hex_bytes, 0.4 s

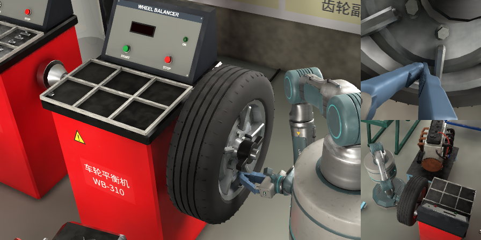R 128 1365 1429, -83 19 52, 53 0 85, 0. Camera 1833, -4 61 79, 100 7 0

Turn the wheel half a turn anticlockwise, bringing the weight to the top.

82992F80C7FE8217EAFFF
